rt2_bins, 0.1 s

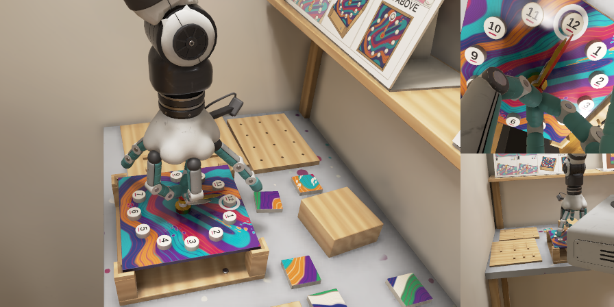R 350 -295 101, 0 0 -100, -99 -14 0, 0, tips 0 -6 133, 107 -35 134, 5 5 134, -7 5 134, -106 -34 134. Base. Camera -54 -497 510, 77 25 -59, 35 -94 5

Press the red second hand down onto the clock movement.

0 128 128 128 128 128 128 255 128 128 128 128 128 128 129 128 128 127 128 128 128 128 128 128 128 128
